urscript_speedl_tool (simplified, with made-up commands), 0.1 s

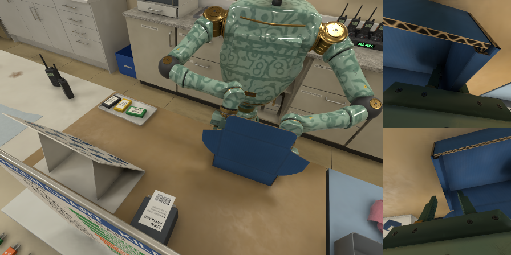R 143 632 534, -16 91 -38, 94 1 -35, 50. L 362 694 431, -13 91 -39, 93 -3 -37, 28. Base. Camera 717, 3 72 70, 100 -4 0

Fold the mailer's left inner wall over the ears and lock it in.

right: speedl(in_tool([0.034, -0.165, -0.112, -0.23, 0.22, -1.02]), a=5)
right: rq_move(62)
left: speedl(in_tool([-0.003, -0.002, -0.023, 0.00, 0.00, 0.00]), a=5)
left: rq_move(191)
set_base([0.000, 0.000, 0.00])
